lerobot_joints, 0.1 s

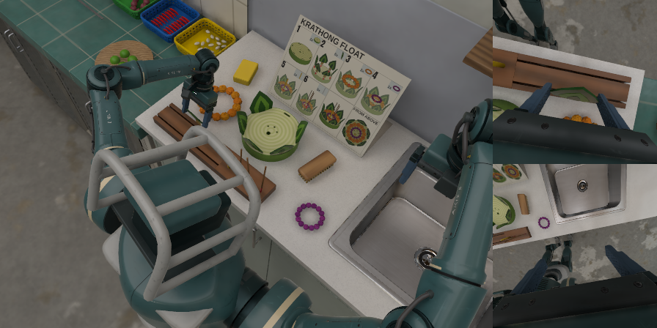R joints -12 146 39 72 -37 115 -159, 371 -305 1456, 0 0 -100, 0 -100 0, 110. L joints 97 60 -111 84 -78 96 19, 422 403 1015, -36 2 -93, 4 100 0, 85. Torso joints 492. Base. Camera -86 -271 2109, 38 34 -86, 66 -75 0
{"right_j1.pos": -11.8, "right_j2.pos": 146.3, "right_j3.pos": 38.9, "right_j4.pos": 72.3, "right_j5.pos": -37.4, "right_j6.pos": 114.9, "right_j7.pos": -158.7, "right_grip.pos": 100, "left_j1.pos": 97.1, "left_j2.pos": 60.5, "left_j3.pos": -110.8, "left_j4.pos": 83.6, "left_j5.pos": -78.0, "left_j6.pos": 95.7, "left_j7.pos": 18.8, "left_grip.pos": 77, "t1.pos": 492.2, "forward.pos": 0.0, "left.pos": 0.0, "turn_left.pos": 0.0}

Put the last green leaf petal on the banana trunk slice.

{"right_j1.pos": -11.9, "right_j2.pos": 146.4, "right_j3.pos": 38.9, "right_j4.pos": 72.0, "right_j5.pos": -37.4, "right_j6.pos": 115.0, "right_j7.pos": -158.8, "right_grip.pos": 100, "left_j1.pos": 99.8, "left_j2.pos": 53.3, "left_j3.pos": -111.3, "left_j4.pos": 77.4, "left_j5.pos": -78.1, "left_j6.pos": 99.7, "left_j7.pos": 8.5, "left_grip.pos": 68, "t1.pos": 491.4, "forward.pos": 0.0, "left.pos": 0.1, "turn_left.pos": 0.0}
